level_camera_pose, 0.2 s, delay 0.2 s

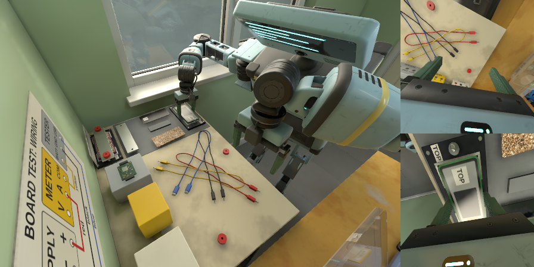R -75 575 774, -6 100 -3, -84 -7 -54, 72. L 142 372 308, 0 100 0, 67 0 -74, 110. Base. Camera 606, 0 69 72, 100 0 0
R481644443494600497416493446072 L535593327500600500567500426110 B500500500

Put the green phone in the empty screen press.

R482644443499600500416499445066 L536593327
